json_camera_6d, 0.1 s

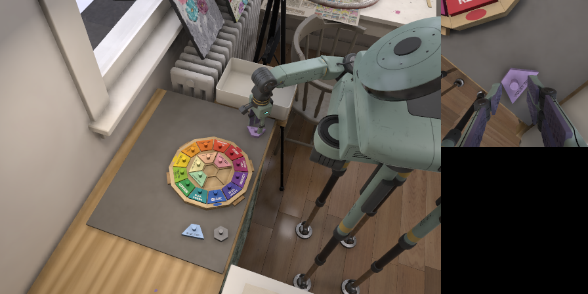R 145 -86 1422, -2 58 82, -42 -74 52, 38. Base. Camera 1172, 2 -58 -82
{"arm": {"position": [0.145, -0.086, 1.422], "rotation": [-0.907, 0.335, -0.255, -0.421, -0.744, 0.520], "gripper": 0.038}, "base": [0.000, 0.000, 0.000]}

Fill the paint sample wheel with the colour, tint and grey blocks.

{"arm": {"position": [0.145, -0.081, 1.429], "rotation": [-0.907, 0.335, -0.256, -0.421, -0.743, 0.520], "gripper": 0.001}, "base": [0.000, 0.000, 0.000]}
